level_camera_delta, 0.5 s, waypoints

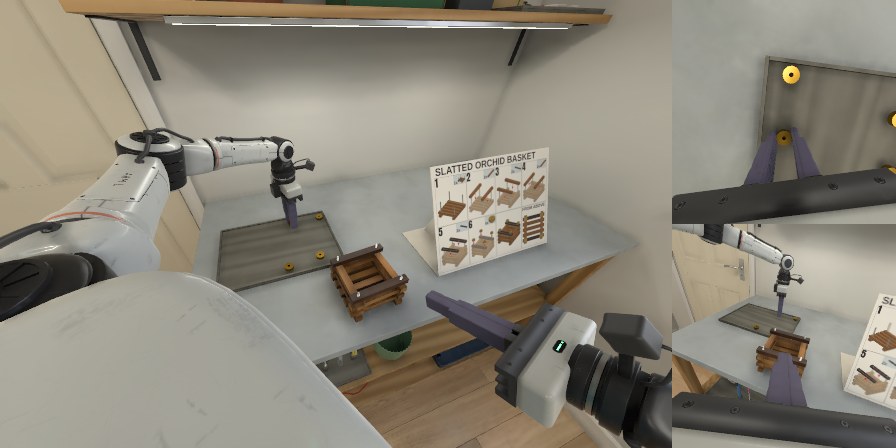R 167 340 204, -52 42 75, 82 0 57, 0. L -154 498 603, 0 100 0, 56 0 -83, 24. Base. Head 43 40. Camera 521, 0 64 77, 100 0 0

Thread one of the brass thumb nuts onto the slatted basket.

R500500500 L503456495500495500476 B500500500
